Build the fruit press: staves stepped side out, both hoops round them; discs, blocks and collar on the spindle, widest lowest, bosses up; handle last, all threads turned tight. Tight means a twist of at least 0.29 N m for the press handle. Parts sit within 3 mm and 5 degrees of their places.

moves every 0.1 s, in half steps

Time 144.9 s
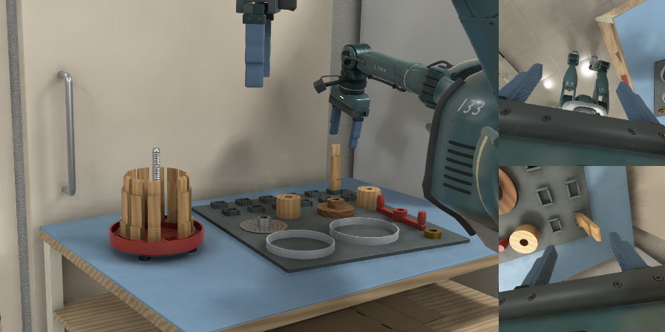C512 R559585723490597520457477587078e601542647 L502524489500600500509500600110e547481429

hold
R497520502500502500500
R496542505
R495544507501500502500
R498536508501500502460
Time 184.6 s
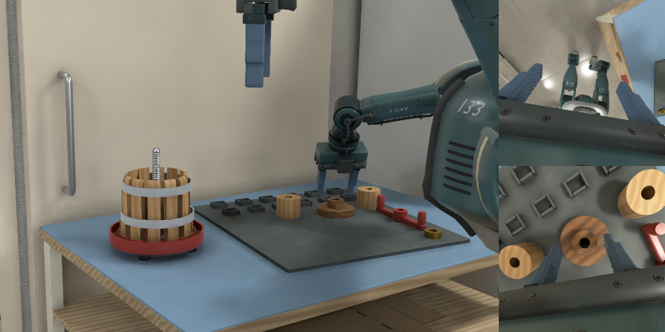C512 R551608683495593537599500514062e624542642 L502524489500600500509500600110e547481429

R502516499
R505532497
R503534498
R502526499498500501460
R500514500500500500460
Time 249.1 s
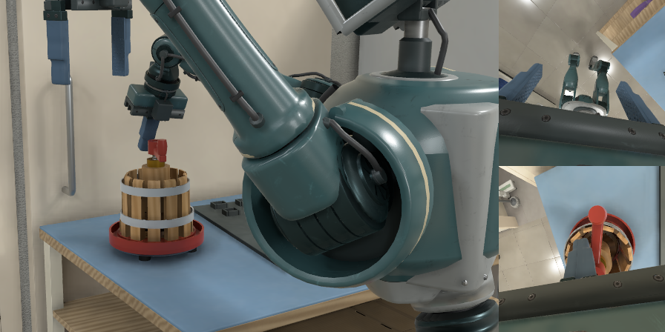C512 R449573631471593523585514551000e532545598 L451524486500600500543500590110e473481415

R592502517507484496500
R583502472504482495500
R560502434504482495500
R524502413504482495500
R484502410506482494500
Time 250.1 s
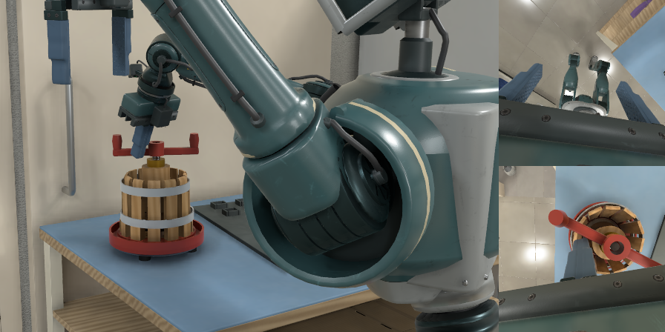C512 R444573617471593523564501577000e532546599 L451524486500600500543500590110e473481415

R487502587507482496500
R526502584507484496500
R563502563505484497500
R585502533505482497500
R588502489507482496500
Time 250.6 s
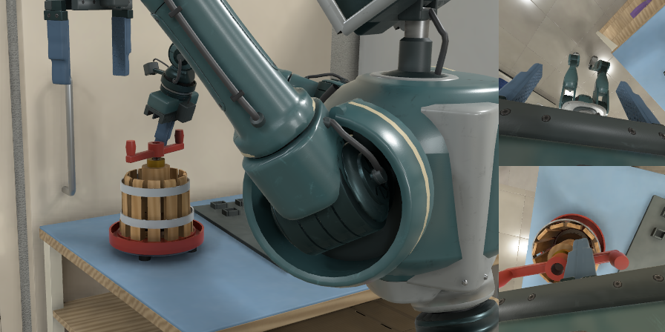C512 R456574632470593523549494587000e540546602 L451524487500600499543500590110e473481415

R573502450506482494500
R543502421504482495500
R501502412503482494500
R461502419503482494500
R430502441504482495500
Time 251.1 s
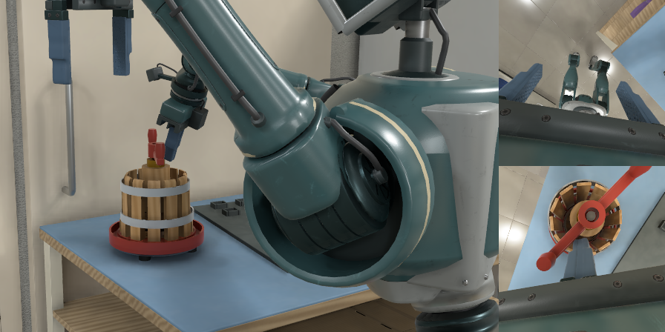C512 R459574613471593523534487593000e548547604 L452524486500600499543500590110e473481415

R413500480506482494500
R417500524506482494500
R435500560505482497500
R473502582505484497500
R512502590507484496500
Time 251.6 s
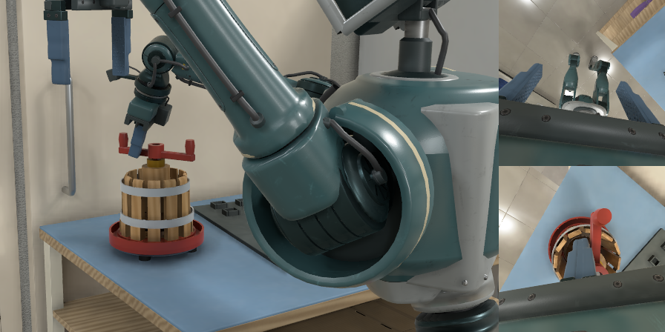C512 R444575624471593523518482597000e530544597 L451524486500600500543500590110e473481415

R548502576507482496500
R579502550507482496500
R589502507505482497500
R588502469506484494500
R557502434504482495500
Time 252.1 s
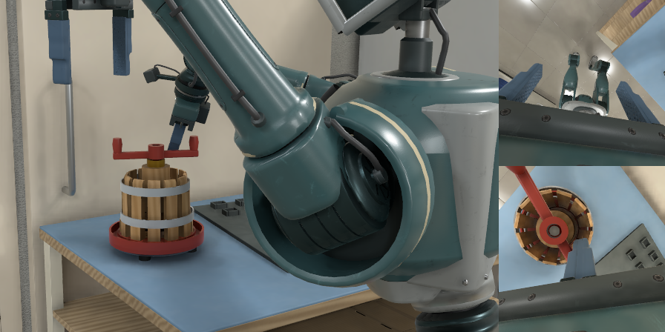C512 R463575628471592524501475597000e548546605 L452523487500600499543500590110e473481415

R519504411503482494500e529496507
R480502411503482494500e479494496
R444500428506482494500
R429502460504484495500
R433502494503486496500
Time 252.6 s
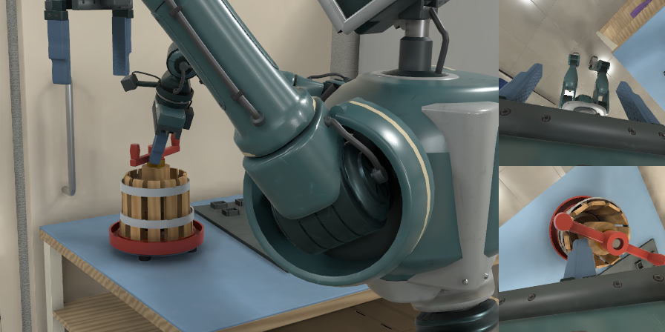C512 R453575611471593523484471594000e542545603 L451524486500600500543500590110e473481415

R458484512503492498500
R491454505
R513450511490496503540
R521474534472492507540
R523498549461492508540
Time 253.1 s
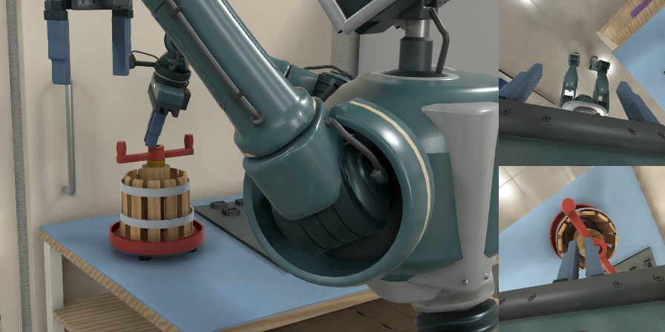C512 R453567617468594510478483596015e539542602 L452524486500600500543500590110e473481415

R517506543458494510540
R512512525467498507500
R506528510486500503500
R501536502
R500530500500500500500
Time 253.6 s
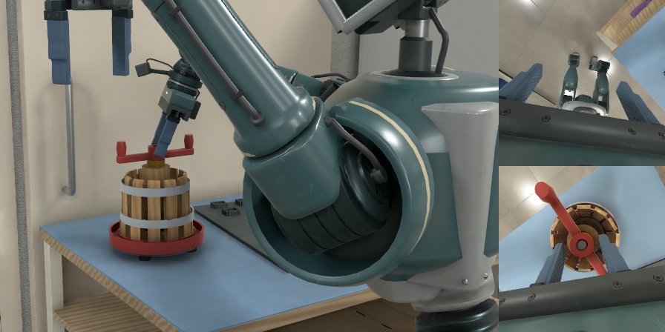C512 R455573621463593491477500597050e542546603 L451524486500600500543500590110e473481415

R500518500500500500460
R500508500500500500460
R500502500500500500460
R500500500500500500460
hold
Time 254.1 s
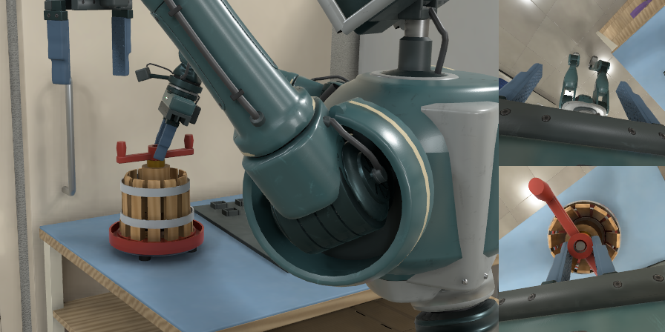C512 R455575622463593491477500597030e542547603 L451524486500600499543500590110e473481415

hold
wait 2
R501500497500524500500
R501500497500548500500
R501500497500558500500
R500500496503558501500
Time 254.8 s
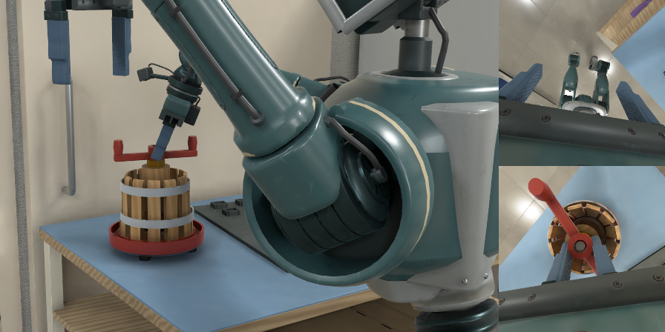C512 R455575622463593501506501600030e544547603 L451524486500600499543500590110e473481415

R500500496503558501500
R500498496503558501500
R500498496502552499500
R500498496502544499500
R500498496503534501500
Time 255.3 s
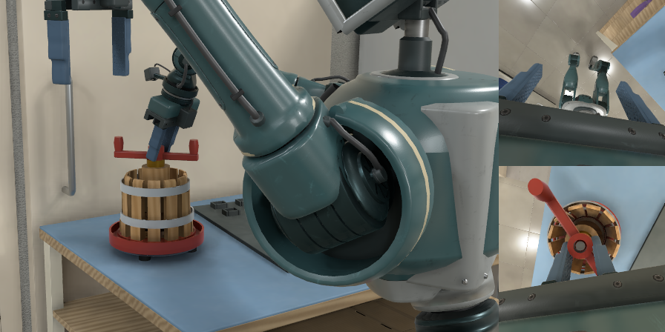C512 R455575622468593518552501585030e543547603 L451524487500600499543500590110e473481415

R500498496503526501500
R499498498502516499500
hold
hold
hold
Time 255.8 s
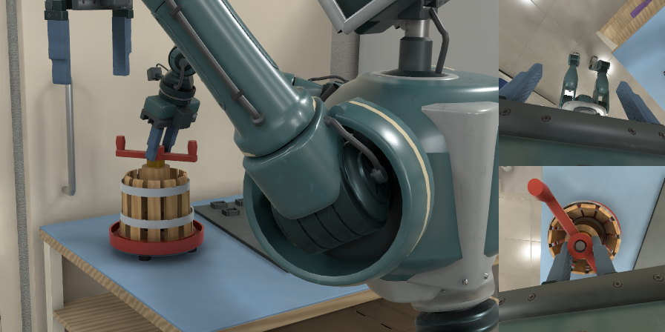C512 R455575622470593522562501578030e542547603 L452524486500600499543500590110e473481415

R499498498503510501500
R499498498504516500500
hold
R499498498502506499500
hold
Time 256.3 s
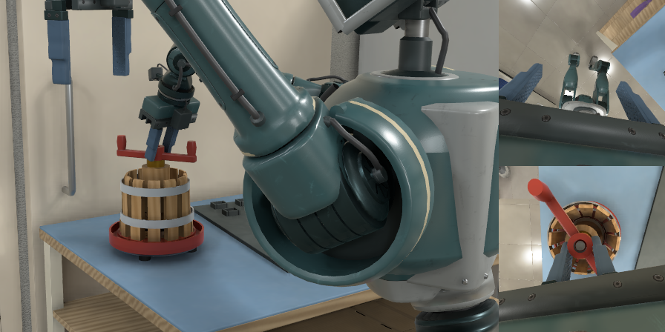C512 R455575621472593524567501574030e541547602 L452524486500600499543500590110e473481415

hold
R499498498502510499500
R498498497502516499500
hold
R501498497502508499500
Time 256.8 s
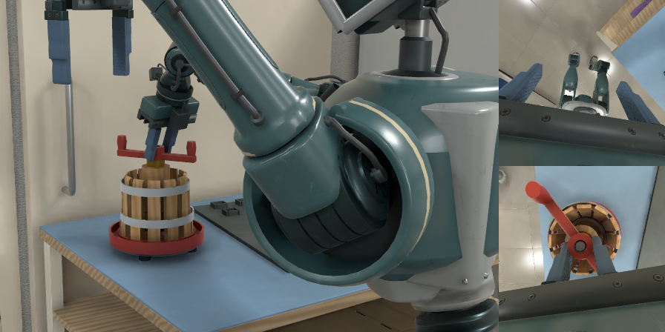C512 R455575622473593526571501570030e540547602 L452524487500600499543501590110e473481415

hold
hold
R500498496502504499514
hold
hold
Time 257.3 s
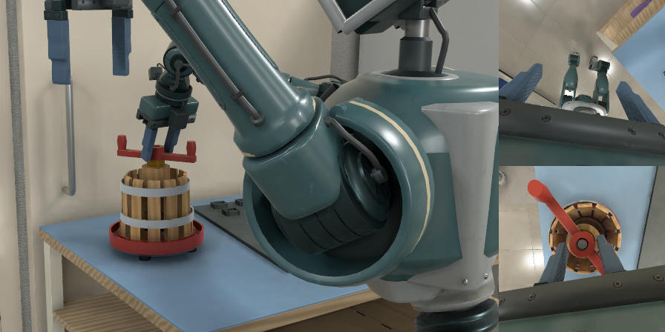C512 R454575621474593527572500569044e540546602 L451524486500600500543500590110e473481415

hold
R501488502500502500526
R501464502
R502442499
R504428495
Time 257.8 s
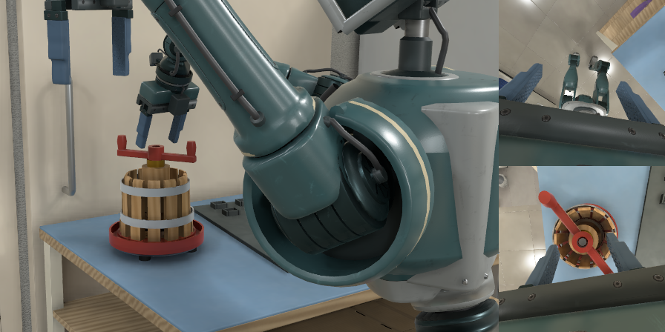C512 R455566621474593527573500569070e539543602 L451524486500600499543500590110e473481415

R519432485
R543452467
R560470452
R566484447
R570492445
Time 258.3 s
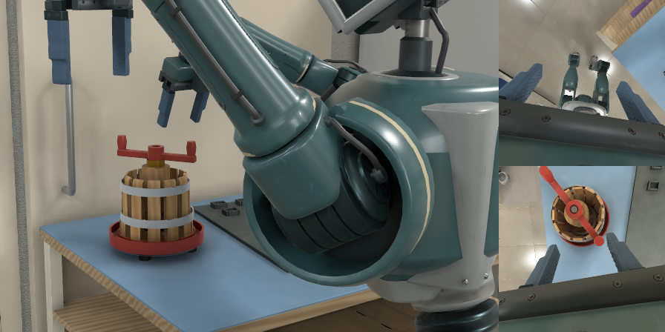C512 R468556610474592528573500569070e547540604 L452524486500600500543500590110e473481415

R566496447e553496512
R557498454e549488509
R541498468e535488505
R525500479e520494503
Re504496500
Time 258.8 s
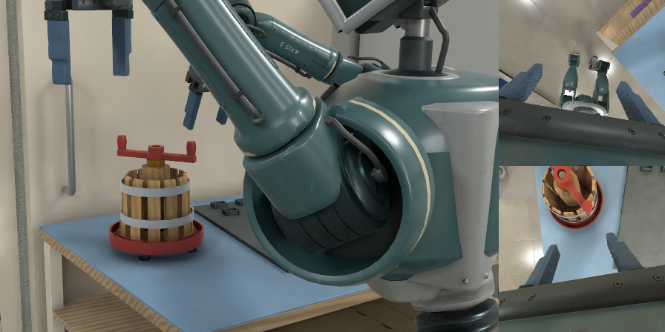C512 R480555601474592528573500569070e557538606 L451524486500600500543500591110e473481415

hold
R500500500
hold
hold
hold
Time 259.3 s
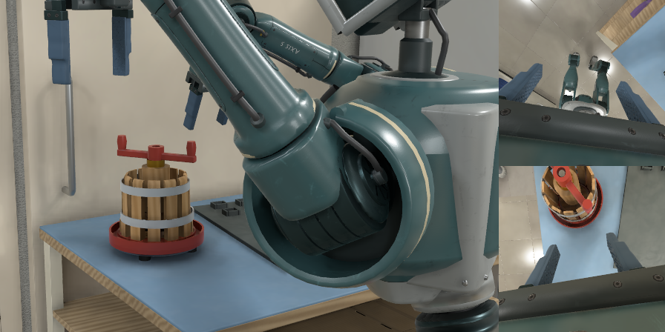C512 R480555601474593527573500569070e557538606 L451524486500600500543500590110e473481415

hold
hold
hold
hold
hold
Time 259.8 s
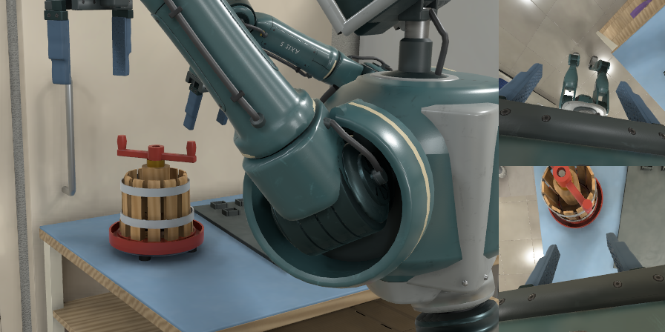C512 R480555601474593527573500569070e557538606 L452524486500600499543500590110e473481415

done
